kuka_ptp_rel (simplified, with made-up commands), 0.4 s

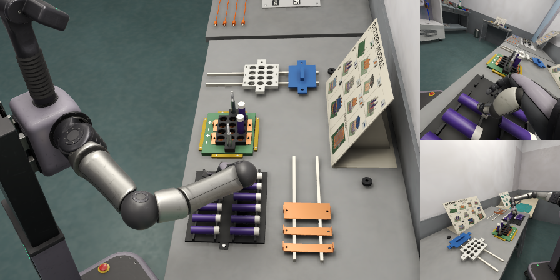R joints 107 93 61 96 -44 -74 -48, 361 -313 64, -37 33 -87, 65 76 1, 13, tips 13 21 105, 12 58 106, 5 36 62, -8 34 55. Torso joints 759. Base. Camera -195 -1310 1263, 36 65 -67, 82 -56 -9

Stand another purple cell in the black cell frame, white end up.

PTP_REL {A1 -0.42, A2 -0.40, A3 -0.80, A4 -0.59, A5 0.45, A6 0.67, A7 -1.12}
GRIP(13.5)
